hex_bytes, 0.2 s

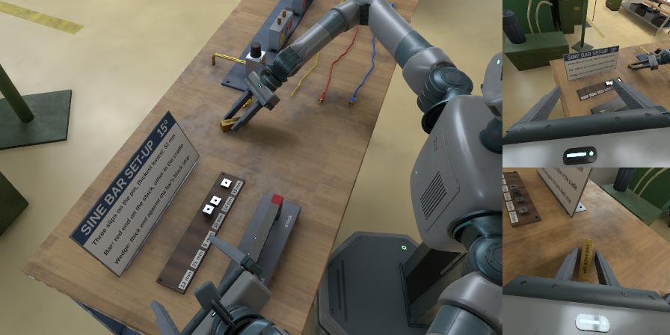R -64 952 868, -68 63 -38, -49 0 87, 43. L -104 630 235, -48 60 63, 65 -24 72, 128. Base. Camera 1834, 0 81 58, 100 0 0

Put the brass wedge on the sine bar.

7FB801803800800800AA2800800800800800800000800800800
